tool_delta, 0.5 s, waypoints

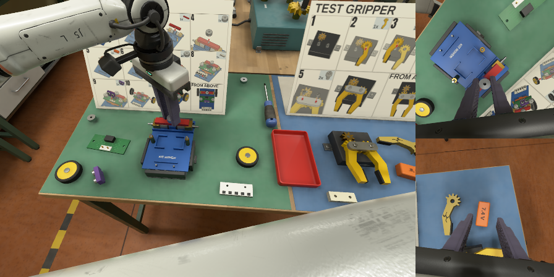R 504 385 207, 38 92 -14, -35 0 -94, 52. L -96 388 330, 0 100 0, -73 0 68, 24. Base. Head -11 56. Camera 469, 0 83 56, 100 0 0

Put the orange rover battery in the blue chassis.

R500497536501501499500 L500500500500500501476 B500500500
